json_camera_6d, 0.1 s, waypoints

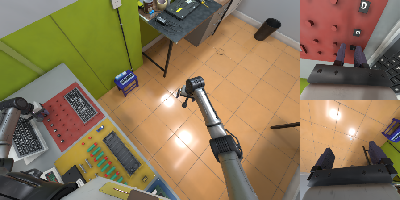R 239 -21 774, 0 36 93, -97 -24 9, 94. L -697 90 754, 0 36 93, -72 65 -25, 26. Camera 772, 0 -36 -93
{"right": {"position": [0.239, -0.021, 0.774], "rotation": [-0.257, 0.901, -0.350, -0.966, -0.240, 0.093], "gripper": 0.094}, "left": {"position": [-0.697, 0.090, 0.754], "rotation": [0.694, 0.670, -0.263, -0.720, 0.648, -0.250], "gripper": 0.026}}

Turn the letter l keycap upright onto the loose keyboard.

{"right": {"position": [0.239, -0.021, 0.773], "rotation": [-0.265, 0.899, -0.349, -0.964, -0.247, 0.096], "gripper": 0.094}, "left": {"position": [-0.706, 0.094, 0.756], "rotation": [0.697, 0.669, -0.258, -0.717, 0.650, -0.250], "gripper": 0.026}}
